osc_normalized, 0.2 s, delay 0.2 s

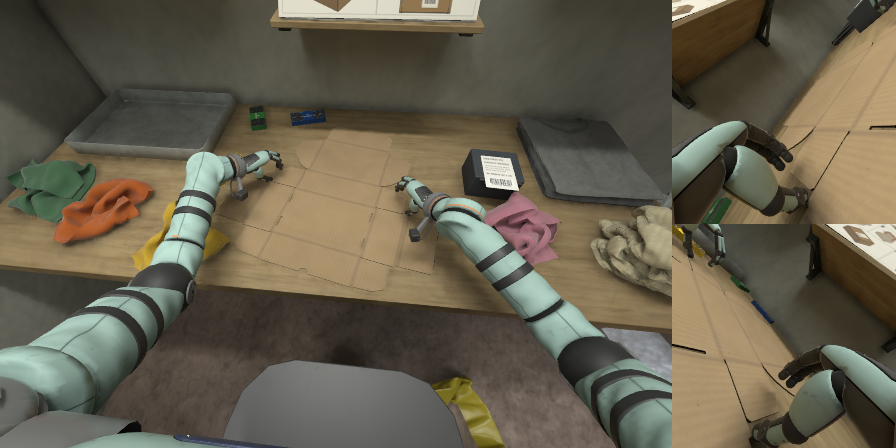R 588 -118 827, 38 18 -91, 82 38 42, 53, tips 13 7 105, 18 72 106, 3 72 105. L 663 245 822, 35 -24 -91, -74 52 -42, 30, tips 12 -18 104, 18 -61 105, 3 -61 105. Base. Head 6 49. Camera 125 8 1375, 56 6 -83, 10 -100 -1

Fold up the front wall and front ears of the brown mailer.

[0.002, -0.091, 0.004, 0.001, 0.000, 0.024, -0.32, 0.000, 0.000, 0.000, 0.000, 0.000, 0.000, 0.000, 0.000, 0.000, -0.085, -0.100, -0.001, 0.000, 0.000, 0.015, 0.22, 0.000, 0.000, 0.000, 0.000, 0.000, 0.000, 0.000, 0.000, 0.000, 0.000, 0.000, 0.000, 0.000, 0.000]
